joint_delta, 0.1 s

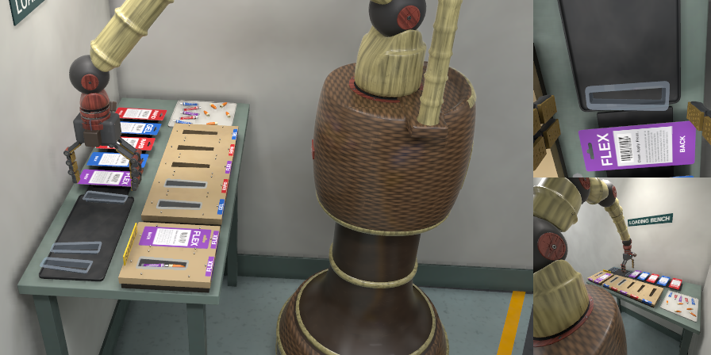R joints -15 45 29 64 0 43 -69, 699 182 52, -2 0 -100, 99 -10 -2, 132. Torso joints 237. Camera 339 1397 871, -1 -84 -54, -100 -1 3

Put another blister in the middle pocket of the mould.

R500512501491498488504500
